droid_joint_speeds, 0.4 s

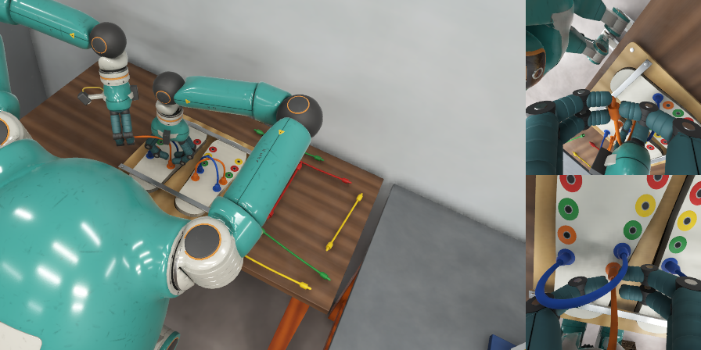R joints 136 39 -88 111 -76 78 -10, 388 35 835, 0 -2 -100, 34 -94 1, 10, tips 0 -14 130, 12 13 131, -12 13 131. L joints 138 81 -80 135 -49 73 118, 307 102 934, -21 -27 -94, 77 55 -33, 6, tips 0 14 130, 12 -9 130, -12 -10 131. Torso joints 327. Base. Camera -280 -398 1752, 62 17 -76, 43 -89 15

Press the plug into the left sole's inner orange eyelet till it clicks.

[0.09, -0.16, -0.06, -0.10, 0.02, 0.17, 0.05, 1.00, 0.000, 0.016, 0.001, 0.000, -0.016, 0.000, 0.000, -0.016, 0.000, 0.00, 0.00, 0.00, 0.00, 0.00, 0.00, 0.00, 1.00, 0.000, 0.000, 0.000, 0.000, 0.000, 0.000, 0.000, 0.000, 0.000, 0.000, 0.000, 0.000, 0.000]
